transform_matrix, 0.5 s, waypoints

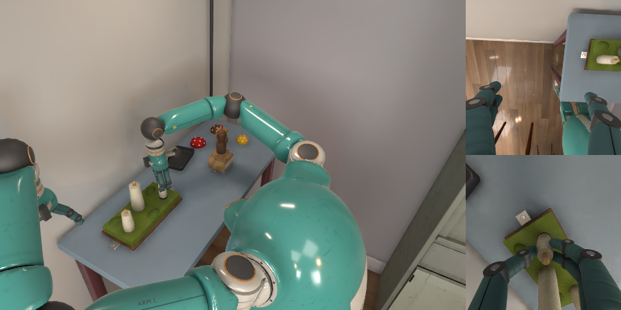R 487 -73 95, -2 -2 -100, -88 48 1, 17, tips 0 -17 145, 12 17 147, -12 17 146. L 432 349 279, 1 0 -100, 0 -100 0, 126, tips 0 75 145, 12 -74 147, -12 -74 147. Base. Camera -100 548 865, 36 -71 -61, -88 -48 5
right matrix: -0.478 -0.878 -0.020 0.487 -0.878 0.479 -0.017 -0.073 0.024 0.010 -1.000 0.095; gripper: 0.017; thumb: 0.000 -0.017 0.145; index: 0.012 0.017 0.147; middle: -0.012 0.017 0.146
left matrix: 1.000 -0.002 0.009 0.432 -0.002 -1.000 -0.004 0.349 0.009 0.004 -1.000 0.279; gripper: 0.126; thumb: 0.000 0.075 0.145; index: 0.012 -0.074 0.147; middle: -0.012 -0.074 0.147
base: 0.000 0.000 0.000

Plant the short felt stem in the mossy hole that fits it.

right matrix: -0.479 -0.878 -0.019 0.488 -0.878 0.479 -0.017 -0.073 0.024 0.009 -1.000 0.083; gripper: 0.002; thumb: 0.000 -0.001 0.139; index: 0.012 0.003 0.142; middle: -0.012 0.005 0.141
